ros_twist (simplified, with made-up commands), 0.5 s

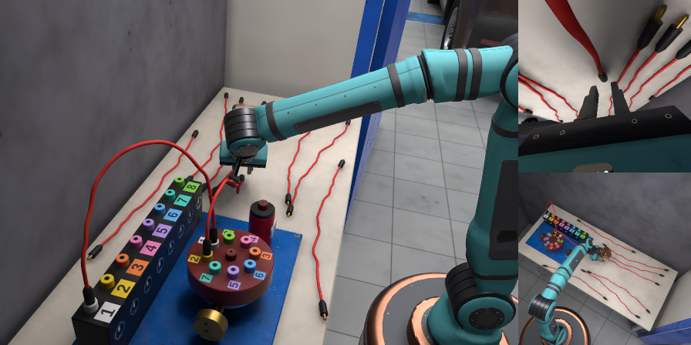R 691 -143 43, 5 -57 -82, 100 8 0, 24. Base. Camera 600 834 704, 4 -83 -56, -99 -10 7

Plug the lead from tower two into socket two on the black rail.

twist: {linear: {x: 0.002, y: 0.000, z: -0.032}, angular: {x: 0.00, y: 0.00, z: 0.00}}
gripper: {position: 0.024}
cmd_vel: {linear: {x: 0.000, y: 0.000}, angular: {z: 0.000}}
